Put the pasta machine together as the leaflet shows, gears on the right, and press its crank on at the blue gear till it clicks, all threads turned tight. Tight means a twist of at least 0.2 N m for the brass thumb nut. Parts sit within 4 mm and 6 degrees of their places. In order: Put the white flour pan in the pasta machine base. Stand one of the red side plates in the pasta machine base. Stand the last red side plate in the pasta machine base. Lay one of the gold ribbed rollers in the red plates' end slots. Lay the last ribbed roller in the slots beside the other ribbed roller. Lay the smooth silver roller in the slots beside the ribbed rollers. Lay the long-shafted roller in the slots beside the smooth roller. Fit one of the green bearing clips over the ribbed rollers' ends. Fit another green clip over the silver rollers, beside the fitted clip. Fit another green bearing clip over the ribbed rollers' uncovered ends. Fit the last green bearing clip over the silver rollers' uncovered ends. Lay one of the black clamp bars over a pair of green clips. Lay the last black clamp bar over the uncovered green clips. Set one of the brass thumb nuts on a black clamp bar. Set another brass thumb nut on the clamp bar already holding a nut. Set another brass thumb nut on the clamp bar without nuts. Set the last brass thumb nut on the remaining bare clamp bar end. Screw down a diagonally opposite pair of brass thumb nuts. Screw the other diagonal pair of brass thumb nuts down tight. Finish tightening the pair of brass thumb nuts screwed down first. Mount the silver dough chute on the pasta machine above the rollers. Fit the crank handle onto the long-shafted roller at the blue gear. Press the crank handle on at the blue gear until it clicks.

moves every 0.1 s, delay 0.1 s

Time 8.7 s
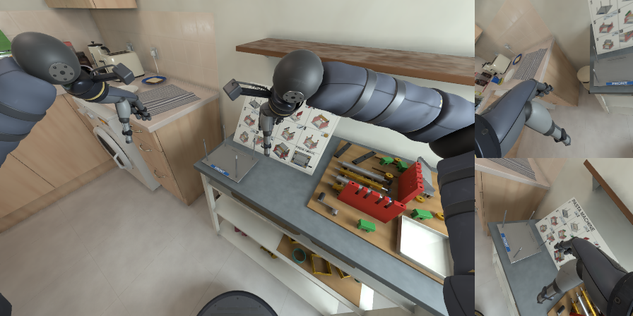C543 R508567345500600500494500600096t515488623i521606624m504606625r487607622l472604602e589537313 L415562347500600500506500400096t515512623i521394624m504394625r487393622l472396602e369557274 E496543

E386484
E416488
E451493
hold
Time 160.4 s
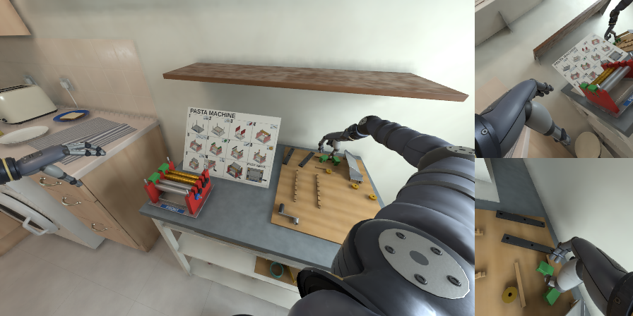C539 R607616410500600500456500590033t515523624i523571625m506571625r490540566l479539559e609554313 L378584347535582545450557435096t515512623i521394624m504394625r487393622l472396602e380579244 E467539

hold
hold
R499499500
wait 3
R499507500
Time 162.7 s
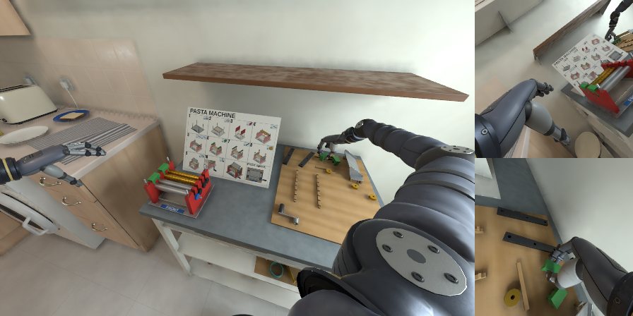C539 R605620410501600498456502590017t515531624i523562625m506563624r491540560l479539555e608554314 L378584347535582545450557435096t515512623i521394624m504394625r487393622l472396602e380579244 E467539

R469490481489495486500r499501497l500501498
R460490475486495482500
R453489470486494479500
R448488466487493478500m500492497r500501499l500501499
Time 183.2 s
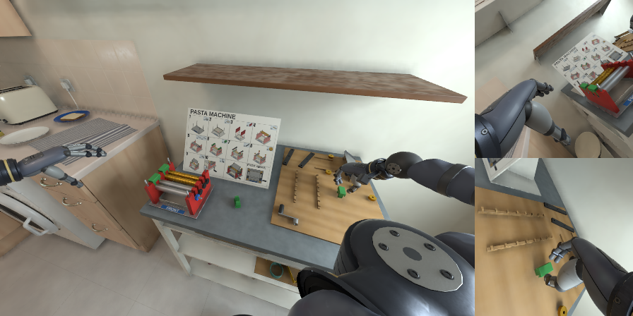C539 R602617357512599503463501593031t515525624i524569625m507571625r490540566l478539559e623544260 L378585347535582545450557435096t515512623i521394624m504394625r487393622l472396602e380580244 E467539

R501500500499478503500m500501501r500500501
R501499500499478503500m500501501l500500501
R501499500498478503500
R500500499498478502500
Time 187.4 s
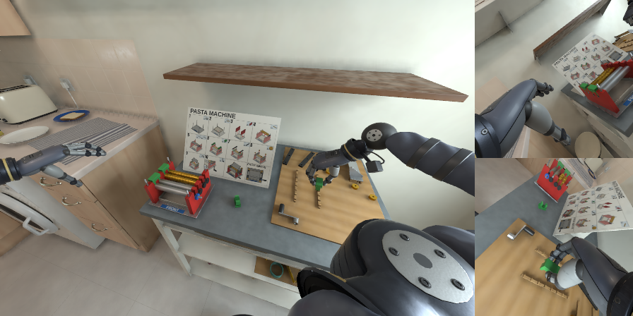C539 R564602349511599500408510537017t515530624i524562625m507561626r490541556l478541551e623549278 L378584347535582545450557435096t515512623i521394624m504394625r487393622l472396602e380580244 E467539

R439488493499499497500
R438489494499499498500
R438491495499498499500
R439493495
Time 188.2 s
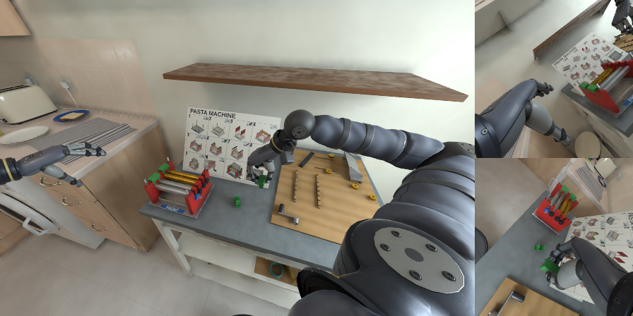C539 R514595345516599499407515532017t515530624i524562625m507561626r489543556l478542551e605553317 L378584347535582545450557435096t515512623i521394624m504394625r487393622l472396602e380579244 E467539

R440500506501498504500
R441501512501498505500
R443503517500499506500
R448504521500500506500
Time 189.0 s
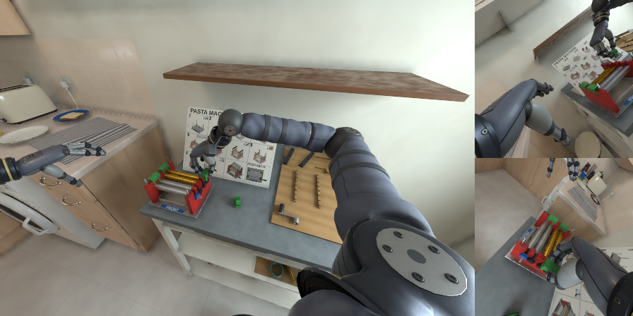C539 R467596356502600500404502529017t515530624i524562625m507561626r489543556l478542551e568559343 L378584347535582545450557435096t515512623i521394624m504394625r487393622l472396602e380579244 E467539

R493501505
Rt502520494
hold
hold
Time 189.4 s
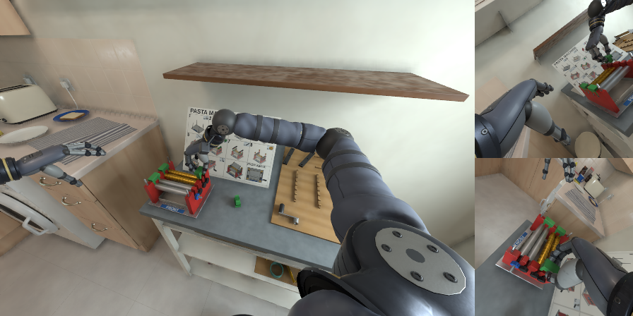C539 R462597359500600499404500529017t515530624i524562625m507561626r489543556l478542551e565560344 L378584347535582545450557435096t515512623i521394624m504394625r487393622l472396602e380579244 E467539

hold
hold
hold
R501501500501499500500
R501501500501499501500
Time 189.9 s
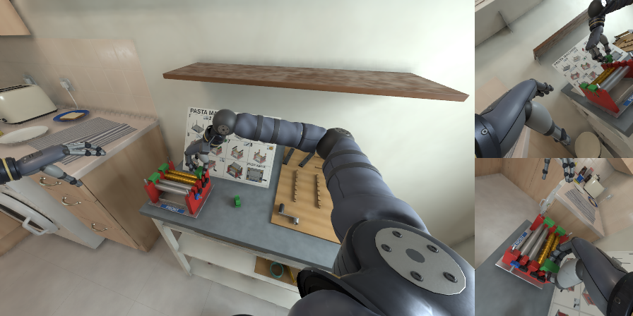C539 R463597359500600500404500529017t516530624i524562625m507562626r489543556l478542551e565560344 L378584347535582545450557435096t515512623i521394624m504394625r487393622l472396602e380579244 E467539

R500501500500498501500e501497500
R500501500500497501500
R500503500
R500505500501498501500
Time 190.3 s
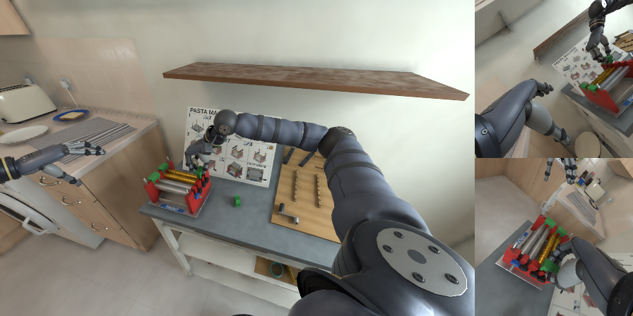C539 R463597359498600500403498526017t516530624i524562625m507562626r489543556l478542551e566559344 L378583347535582545450557435096t515512623i521394624m504394625r487393622l472396602e380579244 E467539

R500508500
R501511500
R500511500
R500508500
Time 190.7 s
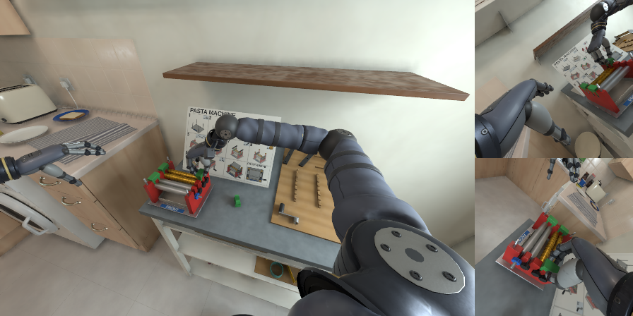C539 R463601359498600501403498525017t516530624i524562625m507562626r489543556l478542551e566561344 L378583347535582545450557435096t515512623i521394624m504394625r487393622l472396602e380579244 E467539

R500506500
R500505500
hold
hold
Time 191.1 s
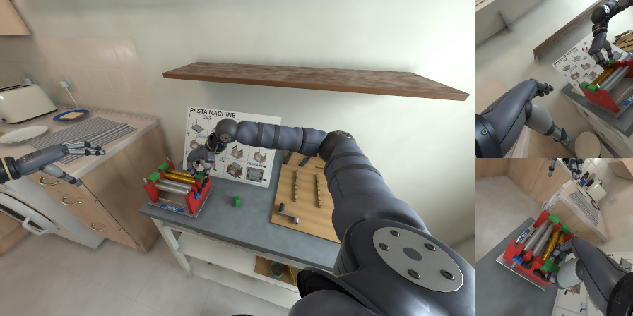C539 R463604359498600501403497525017t516530624i524562625m507561626r489543556l478542551e566562343 L378583347535582545450557435096t515512623i521394624m504394625r487393622l472396602e380579244 E467539

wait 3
R500500500499500500500t501510497i499496499m499495498
Rt500499500i500499500m500499500
Rt500499500i500501500m500501500
Rt500498500i500503500m500503500
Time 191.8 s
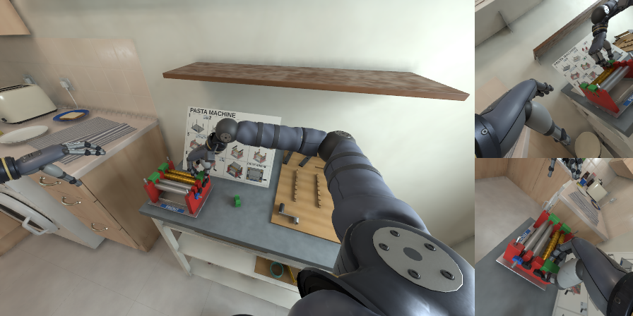C539 R463604359498600500403498525019t516528624i524563625m507562626r489543556l478542551e566562343 L378583347535582545450557435096t515512623i521394624m504394625r487393622l472396602e380579244 E467539

Rt500497500i500504500m500504500
Rt500496500i500505500m500506500r500499502l500499501
R500499500t500498500i500503500r501497503l501498505
Rr500499505l501499503
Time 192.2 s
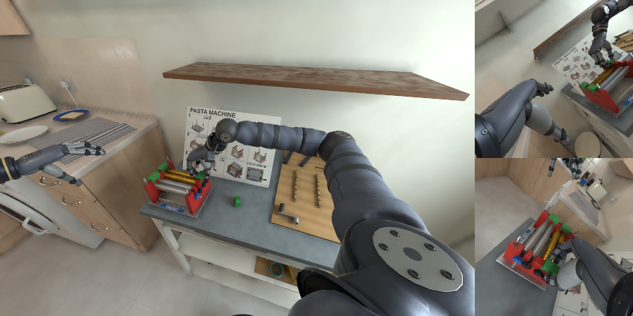C539 R463604359498600500403498525028t515525624i524568625m507568626r490542557l478541552e566562343 L378583347535582545450557435096t515512623i521394624m504394625r487393622l472396602e380579244 E467539

Rr500499503l501498503
Rr500500502l501498503
R500496500r500500502e500493500
R501489500r500500502e500492500
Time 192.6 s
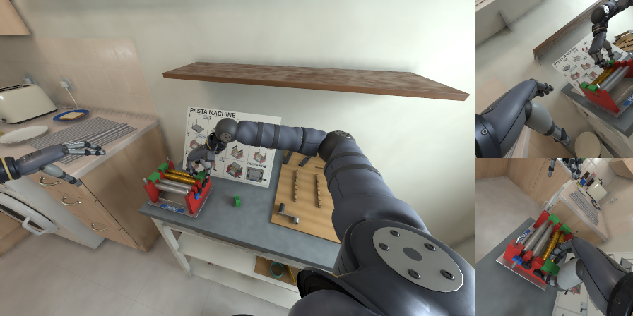C539 R463604359498600500403498525029t515525624i524568625m507569626r490541561l479538557e566562343 L378584347535582545450557435096t515512623i521394624m504394625r487393622l472396602e380579244 E467539

R502485499t500498500i500503500m500502499r500500502l500500502
R503485497499499500500r500500502
R509484496497497501500m500502500r500500502
R519487492493494501500r500500502l500501501
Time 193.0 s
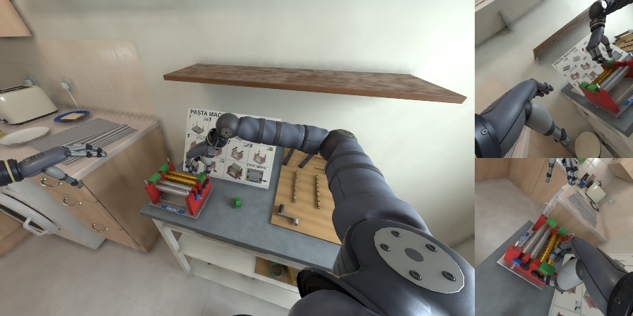C539 R464599358497600499403498523033t515523624i524571625m507571625r490541564l479538559e567561343 L378585347535582545450557435096t515512623i521394624m504394625r487393622l472396602e381580244 E467539

R528491490490492502500
R534497491488491502500
R536506495487490501500
R534516498487490500500
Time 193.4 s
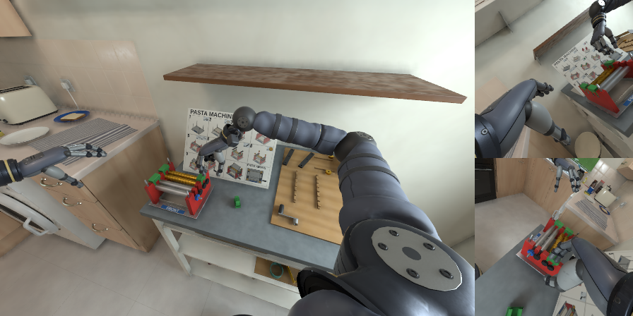C539 R478597354496598481401498510034t515523624i524571625m507572625r490541566l478539560e579561338 L378585347535582545450557435096t515512623i521394624m504394625r487393622l472396602e380580244 E467539

R532528500487489499500
R531539501487487498500
R528543502488487498500
R521541501490490499500e496512500
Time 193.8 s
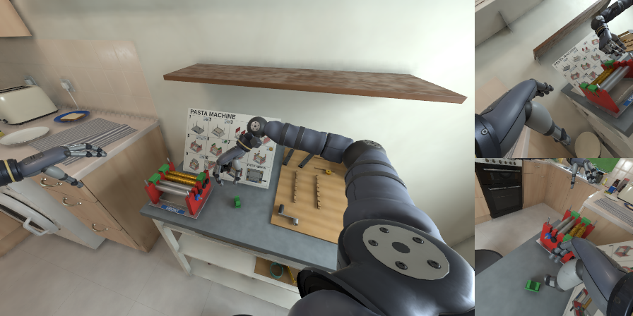C539 R490609353502594465400500494034t515523624i524571625m507572625r490541566l478539560e582565336 L378585347535582545450557435096t515512623i521394624m504394625r487393622l472396602e380580244 E467539

R513533500493492499500
R508523500496495499500
R504514500498497499500
R502506500
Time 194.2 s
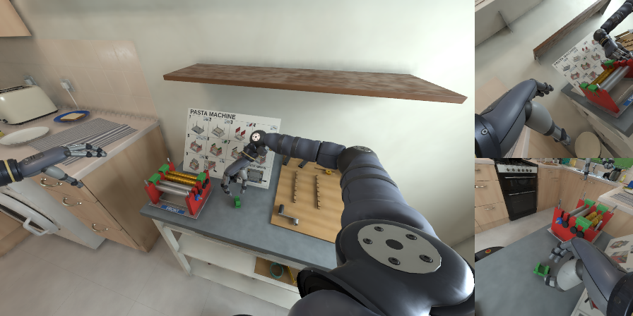C539 R496622353507590457401500484034t515523624i524571625m507572625r490541566l478539560e580570336 L378585347535582545450557435096t515512623i521394624m504394625r487393622l472396602e381580244 E467539

hold
hold
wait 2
R500504498
R501509496
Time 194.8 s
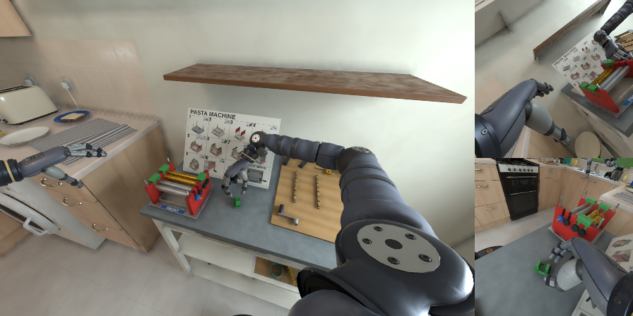C539 R496623353507590457401500484034t515523624i524571625m507572625r490541566l478539560e580570336 L378585347535582545450557435096t515512623i521394624m504394625r487393622l472396602e380580244 E467539

R501512495
R501511495
R501510495
R501508495
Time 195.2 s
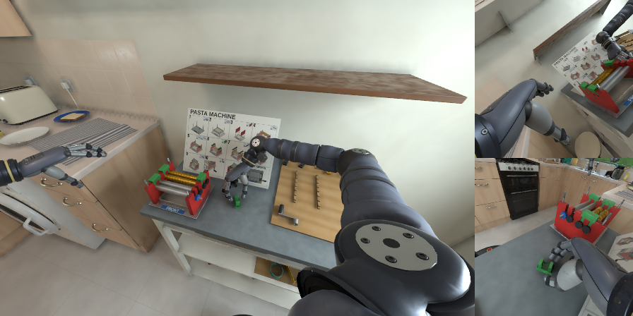C539 R497628351507590457401500484034t515523624i524571625m507572625r490541566l478539560e581572335 L378585347535582545450557435096t515512623i521394624m504394625r487393622l472396602e380580244 E467539

R500505497
hold
hold
Rt500504500i500496500m500497500
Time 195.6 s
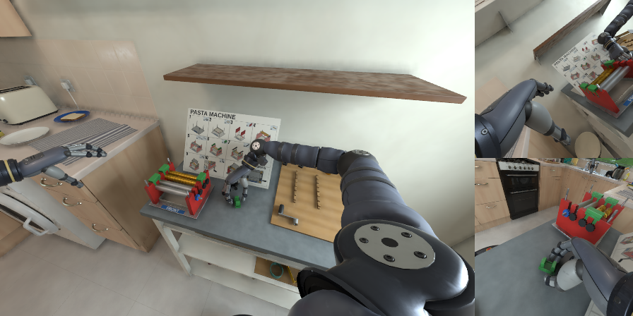C539 R497629350507590457401500484033t515523624i524571625m507571625r490541566l478539560e581572335 L378585347535582545450557435096t515512623i521394624m504394625r487393622l472396602e380580244 E467539

Rt500505500m500496500
Rt500505500i499495500m500496500
R501501500t500504500i499495500m500496500
Rt499504500i500496500m499496500
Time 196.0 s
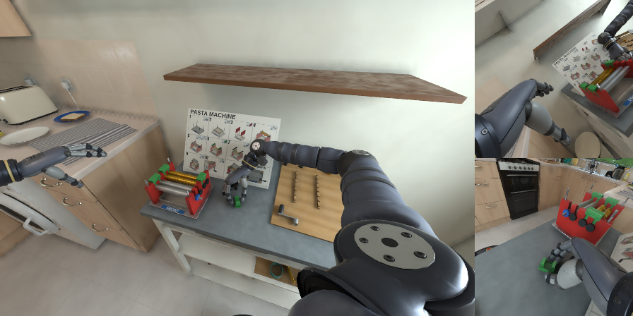C539 R497629350507590457401500484024t516528624i524566625m507567625r490541566l478539560e581573335 L378585347535582545450557435096t515512623i521394624m504394625r487393622l472396602e381580244 E467539

Rt499504500i500496500m499496501
Rt500499500i500501500m500496501
Rt500503499i500499500m500499500
Rt501510498i499496499m500498499r500500499l501500499
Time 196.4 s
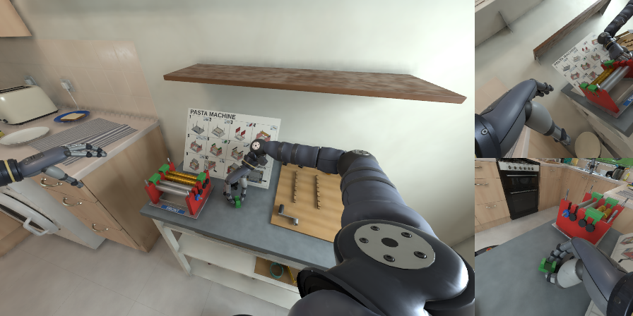C539 R497629350507590457401500484021t515529625i524564625m507564626r490541566l478539560e581573335 L378585347535582545450557435096t515512623i521394624m504394625r487393622l472396602e381580244 E467539

Rt501516495i499493498m499496497r500500497l501500497
Rt501516495i499492497m499494497
Ri499491497m499492497r500500497l501500497
Rr500500497
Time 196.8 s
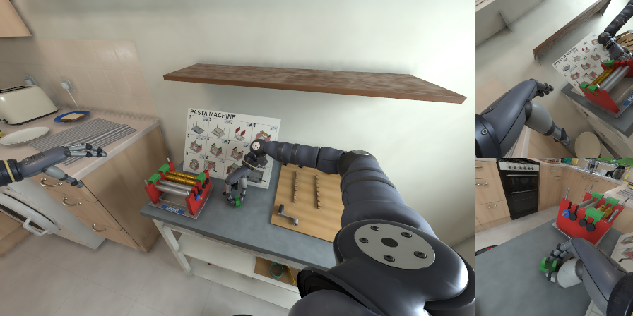C539 R497629350507590457401500484017t515532624i524564625m506565624r490541563l479539557e581573335 L378585347535582545450557435096t515512623i521394624m504394625r487393622l472396602e380580244 E467539

Rl500500498
Rm500493498r500500497l500500498
R500500500
R500495500501501500500r500501497l500501498
R500489500503502500500t502512496i499493498m500494498l500501498
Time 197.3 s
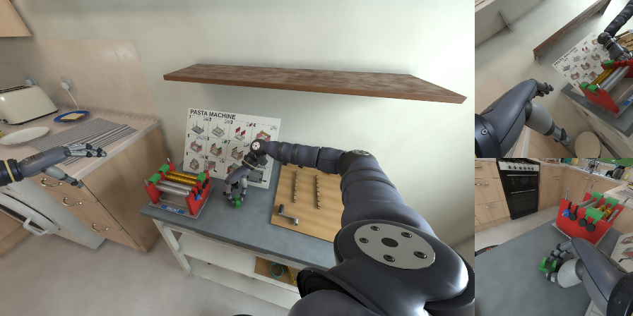C539 R497629350507590457401500484017t515532624i524563625m506564625r490540559l479539554e581572335 L378585347535582545450557435096t515512623i521394624m504394625r487393622l472396602e380580244 E467539

R500488499507503501500t501510497i499494499m500495498
R500492497511505502500r499501499l500501499
R499495496514506502500
R499496496515507502500i500498499m500494498r500501499l500501499
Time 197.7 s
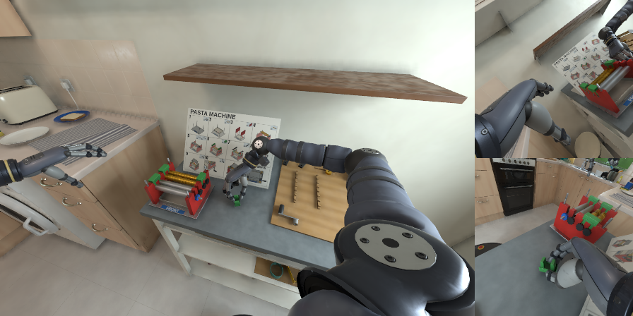C539 R497626350504594466401500488015t516533624i523560625m506565625r490542557l479540552e586569333 L378585347535582545450557435096t515512623i521394624m504394625r487393622l472396602e381580244 E467539

R498496496516508502500
R498497495518508501500
R498498495519508500500
R498498495519508500500
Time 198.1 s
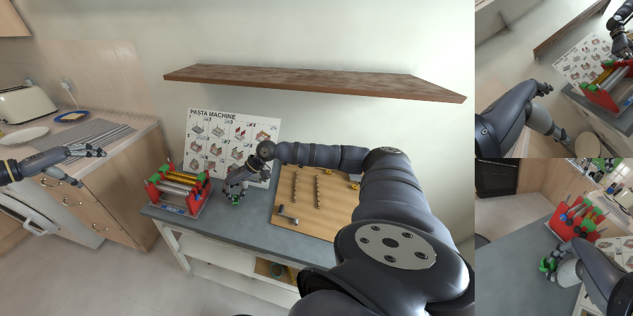C539 R496624349500599490400500500015t516533624i524560624m507565625r490542556l478541551e593565328 L378585347535582545450557435096t515512623i521394624m504394625r487393622l472396602e380580244 E467539

R498499495520509499500
R497500494521509499500
R497499495521509498500i499497499m499493497r499501500
R497499495521509497500t500511497m499492497
